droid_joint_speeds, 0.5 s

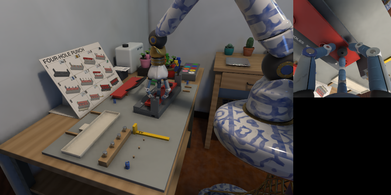R joints 4 29 -7 112 5 40 -115, 479 -73 83, -1 0 -100, -19 98 0, 36, tips 0 -26 147, 22 13 146, -23 13 146. Torso joints 521. Base. Camera 262 648 453, 32 -83 -45, -94 -34 -3

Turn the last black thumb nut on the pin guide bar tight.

[0.00, 0.00, 0.00, 0.00, 0.00, 0.00, 0.00, 0.81, 0.000, 0.009, 0.000, -0.008, -0.004, 0.000, 0.009, -0.004, 0.000, 0.000, 0.000, 0.000, 0.000]
